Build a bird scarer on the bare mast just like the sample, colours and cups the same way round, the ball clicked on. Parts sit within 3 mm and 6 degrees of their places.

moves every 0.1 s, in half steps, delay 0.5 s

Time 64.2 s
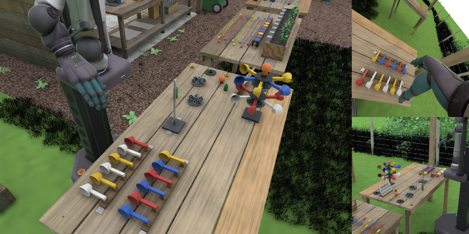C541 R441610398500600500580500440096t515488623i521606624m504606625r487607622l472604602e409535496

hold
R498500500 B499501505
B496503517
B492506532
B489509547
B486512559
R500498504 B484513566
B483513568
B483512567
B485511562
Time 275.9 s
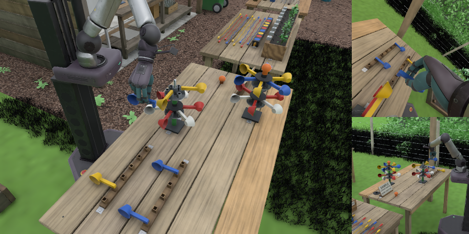C541 R478639431505600497467499406007t515536624i523559625m506558625r490543556l478542551e451551534

R537530560500472504500
R522522533
R511512515
hold
hold
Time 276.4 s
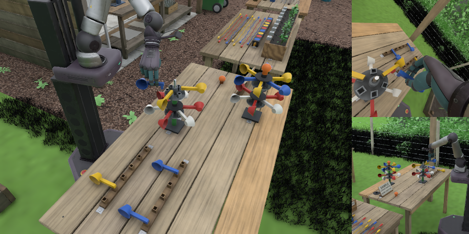C541 R485637460501600497494497400007t515536624i523558625m506558625r490543556l478542551e435547550

hold
hold
hold
hold
R496500496
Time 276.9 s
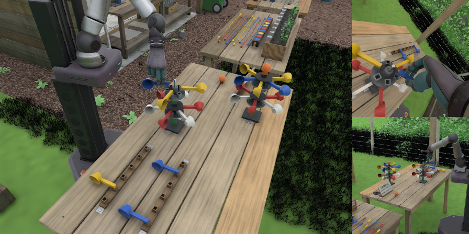C541 R490641466500600497504497400007t515536624i523558625m506558625r490543556l478542551e434548553

hold
R496500496
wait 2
R496502500502494498500
R496504500502490498500
R496508500
R496512498
R496516498t499517494i500492498
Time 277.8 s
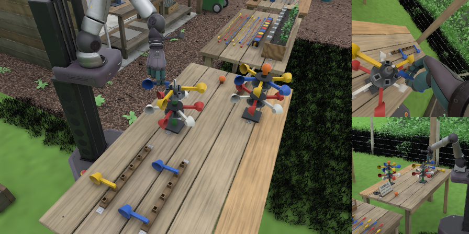C541 R489641465500600497504497400007t515536624i523558625m506558625r490543556l478542551e434548553

R496520498
R496524498
R498524498
R498522500500498500500
R498516500
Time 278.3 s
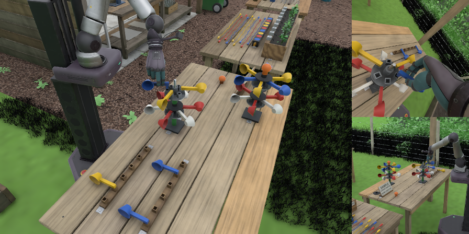C541 R489642465501600498508498400007t515536624i523558625m506558625r490543556l478542551e433547551

hold
R496504498
hold
hold
Rt501517493i498494497m499490495
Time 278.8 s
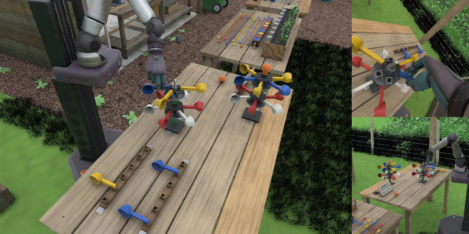C541 R489647465501600498508498400007t514536624i524558625m506558625r490543556l478542551e436549552

hold
R498500498t500509497i499497499m500495498
R498502498t500500501i501500500m501500500
R498504498t500498500i501502500m501502500
Rt500496500i501504500m500504500
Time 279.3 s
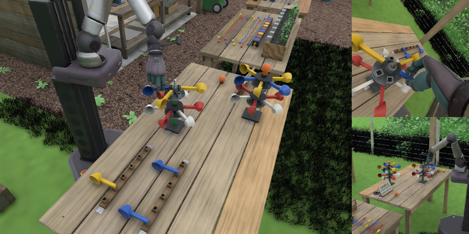C541 R489648465501600498509498400007t514536624i524558625m506558625r490543556l478542551e437549552

R498490500t500492500i500508501m500508500r500499502l500499501
R498468500t501492500r500500504l501497503
R494450494t501495500r500499504l501498505
R487446483500502498500
R474458459500506498500r500497504l500500502
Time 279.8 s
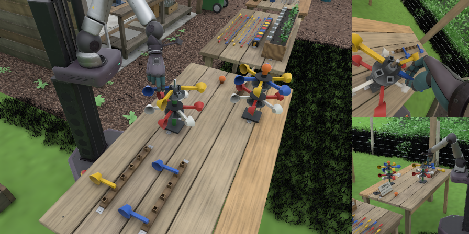C541 R489648465501600498509498400011t514534624i524560625m506560625r490543556l478542551e437549551

R460478426502512498500r500498504l500500503
R447502399502518498500r500499504
R440520383502524498500r500500502l500500503
R436536379500526496500r500500502
R434546377500528496500
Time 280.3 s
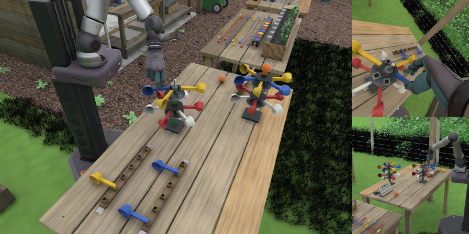C541 R488641464501600498509498400026t515526624i524567626m506567625r490542561l479539555e433547551

R434556379500528496500
R436560381500528496500
R435566385500528496500
R435568387500526498500
R435572389498524498500
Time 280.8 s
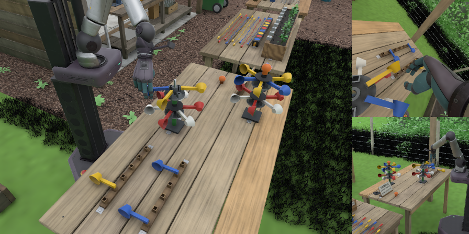C541 R478643443503600499494499400026t515526624i524567626m506567625r490540566l478539559e439546540

R435572389498522498500
R437574391498522496500
R437576391500520496500
R437578393500518496500
R437578393498516498500
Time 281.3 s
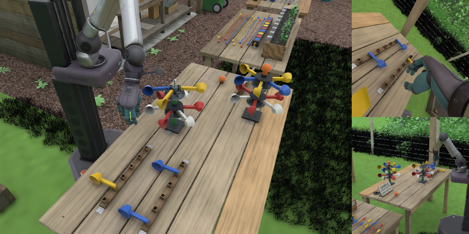C541 R465657419504600499475500403026t515526624i524567626m506567625r490540566l478539559e453552520

R439578397498516498500
R443576401498512498500
R450570414500510498500
R459558434
R474542457
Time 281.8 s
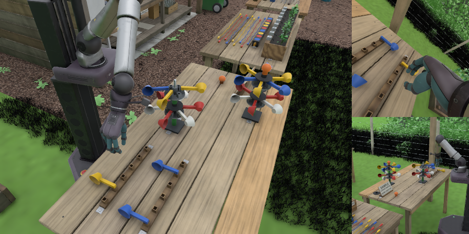C541 R453672397506600498462500408026t515526624i524567626m506567625r490540566l478539559e460562494

R485522479498502500500
hold
hold
hold
hold
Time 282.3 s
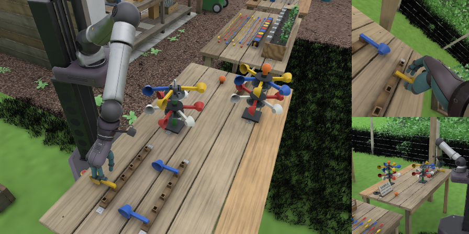C541 R443686379507600498455501411026t515526624i524567626m506567625r490540566l478539559e459576472

hold
R500498504
hold
R500498504
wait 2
R500508502
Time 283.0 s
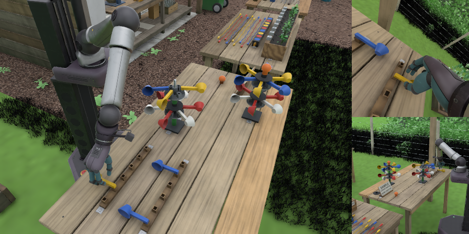C541 R441689376507600497454500411026t515526624i524567626m506567625r490540566l478539559e458578469

R502518502
R502530500
R502534500t500504500i499493499m500495500
R500530500
R500522500t500504500m500495500
Rt500504500i500496500m500495500
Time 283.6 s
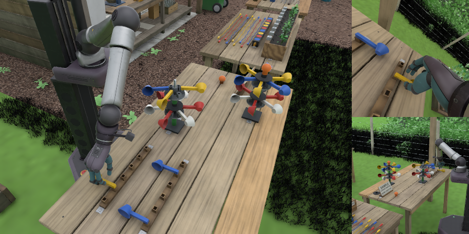C541 R442689377507600497454500411026t515526624i524567626m506567625r490540566l478539559e459579469

R500504502i500497500m500495500
Rt500504500i500496500m500495500
Rt500504500i500501500m500496500
Rt500504500m500499500
R498498502t500506498i499496499m500497498r500500499
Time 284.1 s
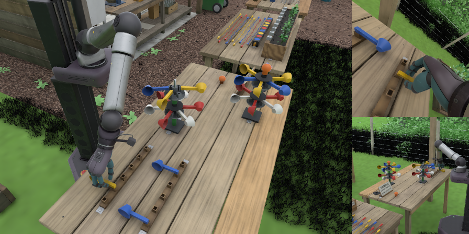C541 R442695377507600497454500411017t515530624i523561625m506563625r490540566l478539559e460583467

R498486502t501512496i499492498m499493496r500500497l501500498
R496472502t502518493i498489497m499489495
R496450504r500500497l501501497
R498432510t502518493r500500497
R507416528500504500500r500500497l500500498
